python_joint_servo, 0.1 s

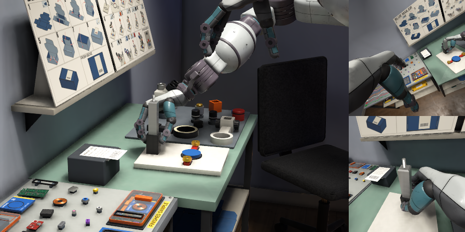R joints 122 26 -118 89 42 -25 114, 864 77 69, 2 57 -82, 100 -2 2, 36, tips 21 28 153, 29 84 154, 6 85 154. L joints 95 87 -35 123 85 -86 35, 567 445 426, 0 0 -100, -100 0 0, 119, tips 22 14 152, 30 -130 154, 6 -130 154. Torso joints 412. Base. Camera 436 1715 662, 21 -93 -30, -98 -22 1
right.servo_j([2.128, 0.454, -2.064, 1.548, 0.732, -0.436, 1.992])
right.gripper.move(0.036)
right.move_thumb(0.021, 0.028, 0.153)
right.move_index(0.029, 0.084, 0.154)
right.move_middle(0.006, 0.085, 0.154)
left.servo_j([1.662, 1.527, -0.606, 2.152, 1.485, -1.506, 0.608])
left.gripper.move(0.119)
left.move_thumb(0.022, 0.014, 0.152)
left.move_index(0.030, -0.130, 0.154)
left.move_middle(0.006, -0.130, 0.154)
torso.move(0.412)
base.move(0.000, 0.000, 0.000)

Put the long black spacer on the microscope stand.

right.servo_j([2.137, 0.456, -2.065, 1.553, 0.742, -0.438, 1.987])
right.move_thumb(0.022, 0.029, 0.153)
right.move_index(0.029, 0.085, 0.154)
right.move_middle(0.006, 0.086, 0.154)
left.servo_j([1.662, 1.528, -0.606, 2.153, 1.485, -1.506, 0.608])
